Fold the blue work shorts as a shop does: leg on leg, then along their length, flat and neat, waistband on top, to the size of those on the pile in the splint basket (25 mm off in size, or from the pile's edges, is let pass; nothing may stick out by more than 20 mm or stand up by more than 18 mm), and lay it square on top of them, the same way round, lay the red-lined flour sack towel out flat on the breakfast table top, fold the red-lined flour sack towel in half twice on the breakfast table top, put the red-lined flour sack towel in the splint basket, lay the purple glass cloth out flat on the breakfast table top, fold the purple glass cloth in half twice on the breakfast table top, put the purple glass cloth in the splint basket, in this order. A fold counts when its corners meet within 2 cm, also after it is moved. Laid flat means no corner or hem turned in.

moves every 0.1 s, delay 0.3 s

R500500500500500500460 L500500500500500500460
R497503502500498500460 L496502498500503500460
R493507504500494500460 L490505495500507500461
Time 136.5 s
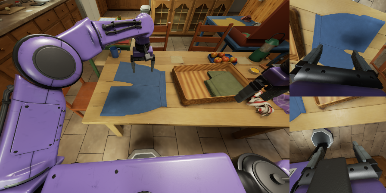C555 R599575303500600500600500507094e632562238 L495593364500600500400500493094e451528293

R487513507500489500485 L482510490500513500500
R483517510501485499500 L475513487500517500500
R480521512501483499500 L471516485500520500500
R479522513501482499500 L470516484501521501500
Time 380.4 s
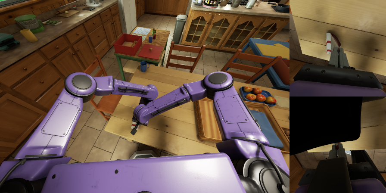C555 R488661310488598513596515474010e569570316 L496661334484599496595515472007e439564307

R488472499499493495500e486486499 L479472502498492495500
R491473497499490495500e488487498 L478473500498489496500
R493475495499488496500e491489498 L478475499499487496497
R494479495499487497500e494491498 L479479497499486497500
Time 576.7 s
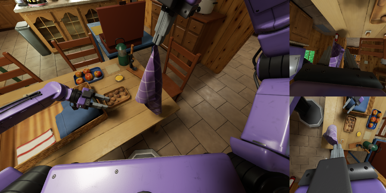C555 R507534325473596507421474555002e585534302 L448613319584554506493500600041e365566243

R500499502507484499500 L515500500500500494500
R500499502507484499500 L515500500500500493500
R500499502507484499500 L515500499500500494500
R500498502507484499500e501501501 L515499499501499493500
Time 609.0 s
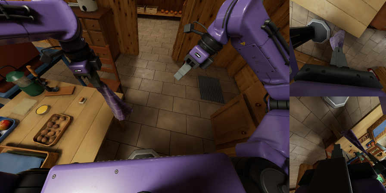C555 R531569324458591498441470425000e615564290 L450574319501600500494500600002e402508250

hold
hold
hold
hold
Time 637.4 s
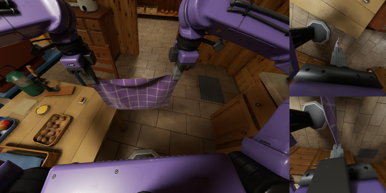C555 R530570326500600500493500600002e603536290 L446570320500600500493500600002e388523260

B493500481
L501499500 B485500464
R502499497 B478501447
L503498497 B473502434
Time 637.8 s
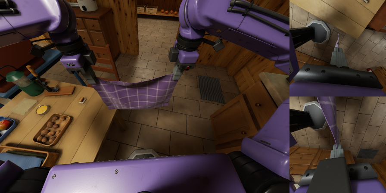C555 R530570326500600500493500600002e604536290 L446570319500600500493500600002e388523260

B469502423
R502499499 L502500499 B467503419
L500500500500501500500 B466503417
B467503420
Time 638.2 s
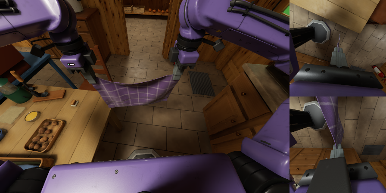C555 R530570325500600500493500600002e604536290 L447570320500600500493500600002e388523260

B470503429
B474502438
B480502452
R498501502 L498501502 B486501469
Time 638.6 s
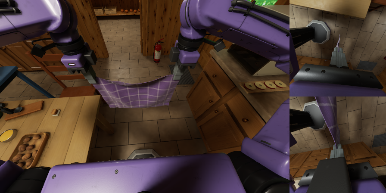C555 R531570325500600500493500600002e606536286 L447570320500600500493500600002e389522262

R497501502 L497501501 B493501486
B495501498
R497500502 L497501501 B491501502
B483501501
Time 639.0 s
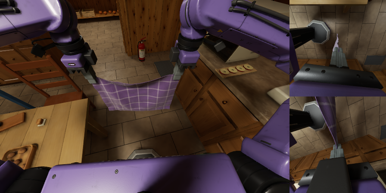C555 R531570326500600500493500600002e604536291 L447569320500600500493500600002e388522261

B474501501
B467501501
B459501502
B453500503
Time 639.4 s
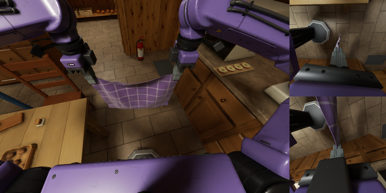C555 R530570325500600499493501600002e604535288 L446570319500600499493501600002e388523258

B446500503
B441500502
B436501500
B432500500
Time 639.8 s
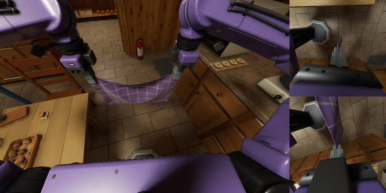C555 R530570326500600500493500600002e603536290 L446570320500600500493500600002e388523260

B428500501
B425500502
B423500500
B421500500
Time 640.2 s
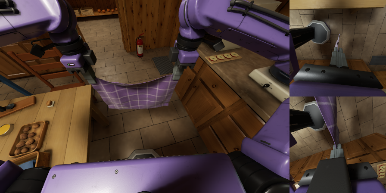C555 R530570326500600500493500600002e603536290 L446570320500600500493500600002e388523260

B421500500
B421500500
B423500500
B425500500
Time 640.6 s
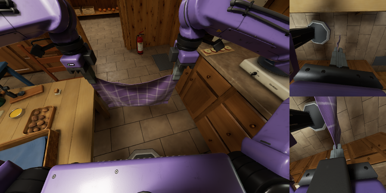C555 R530570326500600500493500600002e604536286 L446570320500600500493500600002e388523256

B428500500
B431500501
B436500500
B441500500
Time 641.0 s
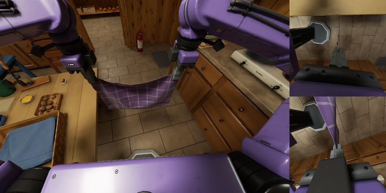C555 R530570326500600500493500600002e604536291 L446570320500600500493500600002e388523260

B447500500
B452500500
B459500500
B467500500
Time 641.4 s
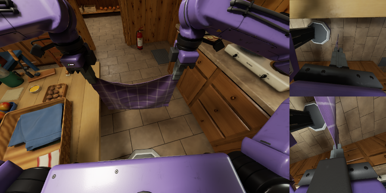C555 R530570326500600500493500600002e603536291 L446570320500600500493500600002e388523261

B475500500
B482500500
B490500500
B497500501
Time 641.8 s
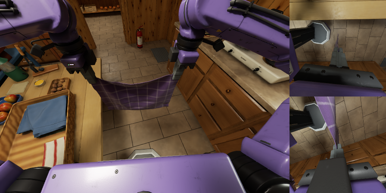C555 R530570326500600500493500600002e604536291 L446570320500600500493500600002e388523261

B500500504
B501500509
B500500516
B500500523
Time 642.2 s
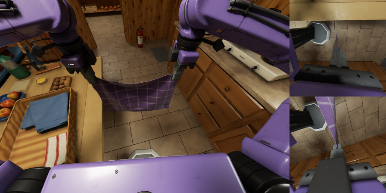C555 R530570326500600500493500600002e604536291 L446570320500600500493500600002e388523261

B500500530
L499500499500499500500 B500500536
R499500501 L499500500 B500500542
B500500548
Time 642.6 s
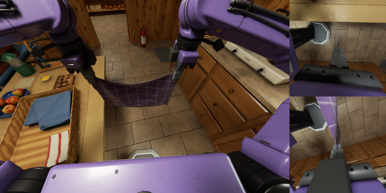C555 R530570326500600500493500600002e603536290 L446570320500600500493500600002e388523260

B500500553
R499500499 B500500558
L499500499 B500500563
B500500568
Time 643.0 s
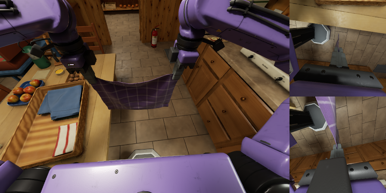C555 R530570326500600500493500600002e603535290 L446570319500600500493500600002e388523260

B500500572
R499500500500499500500 B500500576
B500500580
B499500583
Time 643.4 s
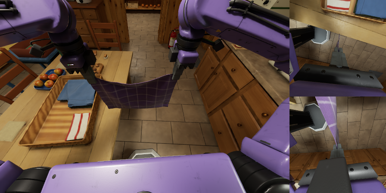C555 R530570326500600500493500600002e603536290 L446570319500600500493500600002e388523260

B500500585
R500499499 B500500588
B500500590
L499500500 B499500592
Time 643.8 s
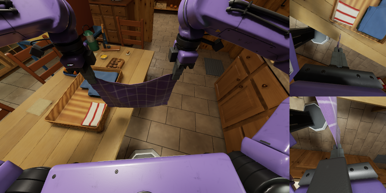C555 R530570326500600500493500600002e603536290 L446570319500600500493500600002e388523260

B500500593
B500500594
B500500594
B500500594
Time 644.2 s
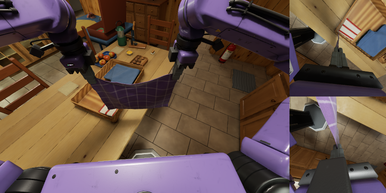C555 R530570326500600500493500600002e603535290 L446570319500600500493500600002e388523260

B500500593
B500500593
B500500591
B500500590
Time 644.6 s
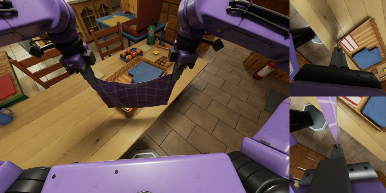C555 R530570326500600500493500600002e603535290 L446570319500600500493500600002e387523260

B500500587
B500500584
B500500581
B500500578
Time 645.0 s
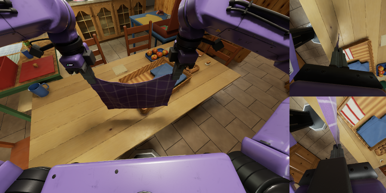C555 R530570326500600500493500600002e603535290 L446570319500600500493500600002e388523260

B500500574
B500500570
L501500500 B500500565
B500500561
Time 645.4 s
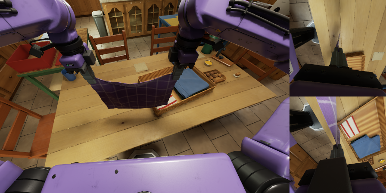C555 R530570326500600500493500600002e603535290 L446570319500600500493500600002e387523260

B500500555
B500500550
B500501545
L501499500 B500501540
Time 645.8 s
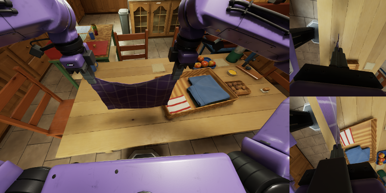C555 R530570326500600500493500600002e603535291 L446570319500600500493500600002e388523260

R501500500 B500501533
B500501527
L501500500 B500501521
R501500499 B499501515
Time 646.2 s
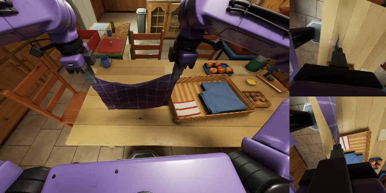C555 R530570326500600500493500600002e603535291 L446570319500600500493500600002e388523260

R501500499 L501500500 B499501508
hold
hold
hold
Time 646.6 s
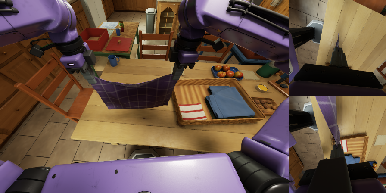C555 R530570326500600500493500600002e603536291 L446570320500600500493500600002e388523260

hold
hold
hold
B500500500
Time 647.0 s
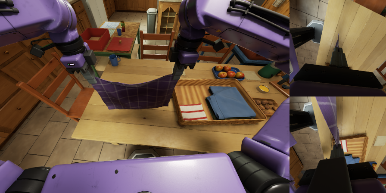C555 R530570326500600500493500600002e603536290 L446570320500600500493500600002e388523260

hold
hold
hold
hold
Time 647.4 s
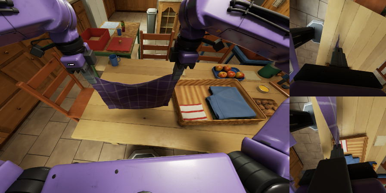C555 R530570326500600500493500600002e604536290 L446570320500600500493500600002e388523260

hold
hold
hold
hold
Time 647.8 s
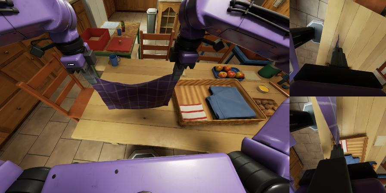C555 R530570326500600500493500600002e604536290 L446570320500600500493500600002e388523260

R500503495499500500500 L500503495499500500500
R500507490 L500507490
R500511484498500500500 L500512484498500500500
R501513481497500500500 L500514481497500500500
R501515479496500499500 L500516479496500499500
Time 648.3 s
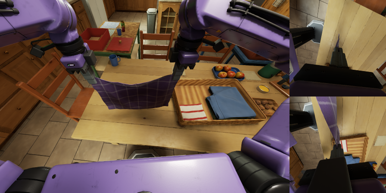C555 R530570325500600500493500600002e604536290 L446570319500600500493500600002e388523260

R501516479496500499500 L500516479496500499500
R501517479496500499500 L500517479496500500500
R501517479496500500500 L500518479497500500500
R501518479496500500500 L500518479496500500500
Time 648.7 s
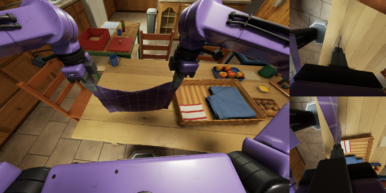C555 R530575318500600496493504600002e606537289 L446575312500600496493504600002e385524258

R501518479496500500500e507511500 L500518480496500499500
R501518479495500500500 L500517480495500500500
R501517479495500500500 L500518479495500500500
R501517480495500500500 L501517479495500500500e493509499
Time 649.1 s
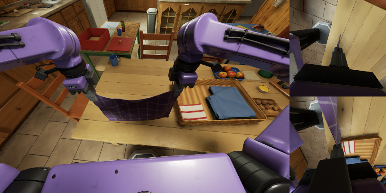C555 R531582311501600492493508599002e608539288 L446582305501600492493508599002e382527256

R502518479495500500500 L501518479495499500500
R502519480495500499500 L501518480495500500500
R501520482495500499500 L501520482495500500500
R501522485494500499500 L501521485494500499500
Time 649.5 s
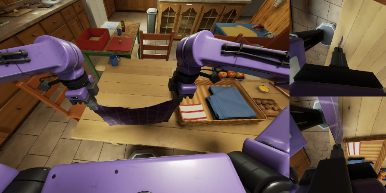C555 R531588304501599486493514599002e610542287 L447588298501599486493514599002e380529254

R501522488494500500500 L501522488494500499500
R501519492495500500500 L501519492495500499500
R500514496496500500500 L501514495496500500500
R500508498 L500508498
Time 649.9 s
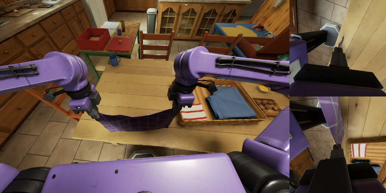C555 R532595298502598480494520598002e612544288 L447595292501598480493520598002e378532255

hold
hold
hold
hold
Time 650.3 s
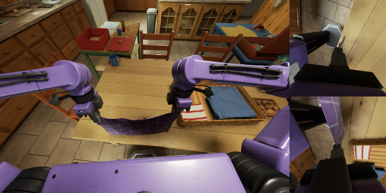C555 R532600296502597476494524597002e612547288 L447600290501597476493524597002e378534257

hold
hold
hold
hold
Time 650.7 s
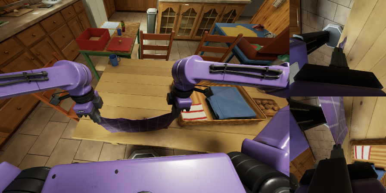C555 R532600296502597476494524597002e612547289 L447600290502597476493524597002e378534257

hold
hold
R501505500 L500506500
R501512500499500500500 L500512500499500500500
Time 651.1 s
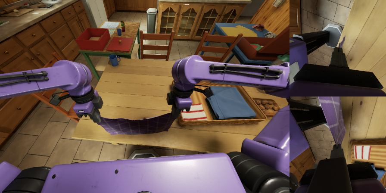C555 R532600296502597476494524597002e612547289 L447600290502597476493524597002e378534257

R501519502498500500500 L499519502
R500523505e500515507 L499523505498500500500
R500524510 L498524510
R500523514 L498524513e501510515
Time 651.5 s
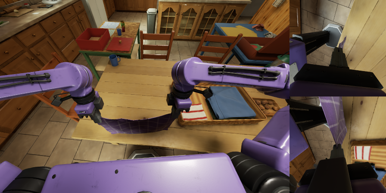C555 R532602296502597475494525597002e612548289 L447602290502597475493525597002e378534258

R500521517499500500500 L498521517
R499519519 L499519519
R499518521 L499517521499500500500
R499517522499500500500 L499517522
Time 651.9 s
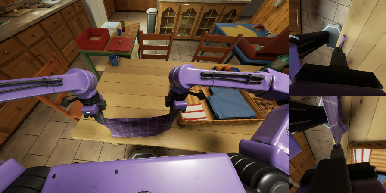C555 R532610300502597474494526596002e612553291 L447611293502596474493526596002e378536262

R499517522 L499517522
R499517521 L499517521499500500500
R498518520499500500500 L499517520
R498517520 L498518520499500499500
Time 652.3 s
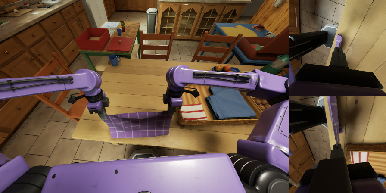C555 R532617307502596472494528596002e610555294 L446617301501596472493528596002e380538268

R499518520499500500500 L498518520499499499500
R499517521499500500500e492512509 L499518520
R499518520 L499518520499500500500
R499518520499500500500 L499518520
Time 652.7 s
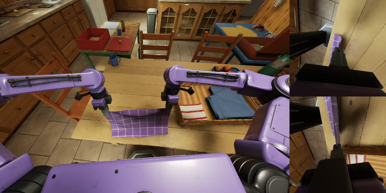C555 R531623314502596471494529596002e607558298 L446623308502596471494529596002e383540274

R499518520499500500500 L499518521499500500500e509511516
R499518521 L499517521499500500500e509512516
R498517521498500500500 L498517521498500500500e509514516
R498517521 L498517521e510512515
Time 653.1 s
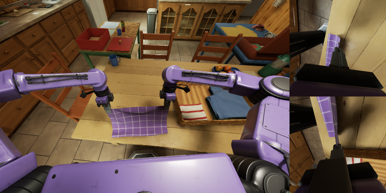C555 R531629321503595470494531595002e604562301 L445629315502595470494530595002e386543280

R499517521498500500500 L499517521498500500500
R499517521 L499517521
R499517520498500500500 L499517521498500500500
R499517520 L499517520
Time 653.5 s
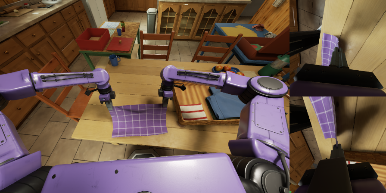C555 R530635328503595468494533594002e600565304 L445635322502595468494532594002e390547285

R499517521498500500500 L499517520
R499518521 L499517521499500500500
R499518521498500500500e483515508 L499517521498499500500
R499518520 L499518520
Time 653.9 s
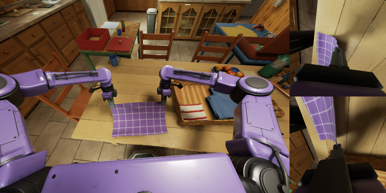C555 R530641335503594465494535594002e595568307 L444641329502594465494535594002e395551291

R499517520498500500500 L498518520498500500500
R499517520498500500500 L498518520498500499500
R498518520 L499517520498500499500
R498518520498500500500 L499518520498500500500
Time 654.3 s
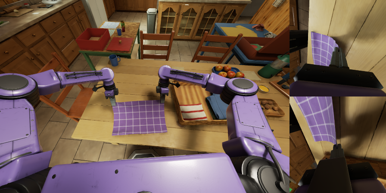C555 R529648343503593463494537593002e589573310 L444648337502593463493537593002e400557296

R498518520 L499518520498500500500
R499518520498500500500 L499518520
R500519520 L499518520499500500500
R499519520499500500500 L498518521499500500500
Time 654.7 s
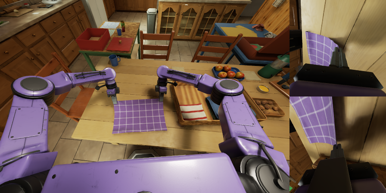C555 R529654350503592460494540592002e581577312 L443654344503592461493540592002e406563300

R498518520499500500500 L499519521
R498517520 L499518520499500500500
R499514516 L500515516
R500511512 L499510511
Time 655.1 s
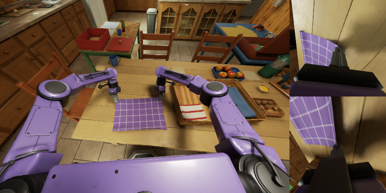C555 R528661357503591458494542591002e572582314 L442661352503591459494542591002e414571304

L499505506
R500502502
hold
hold
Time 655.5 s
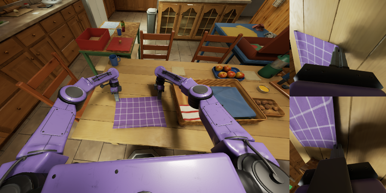C555 R528665362503591458494542590002e560588314 L442665356503591458494542590002e424581305

R500494497 L500494496
R501487492 L500487492
R501479487501500500500e537485502 L501479487501500500500e471473495
R501474482501500500500e541483499 L501474482e467469494
R501471480501500500500 L502471480502500500500
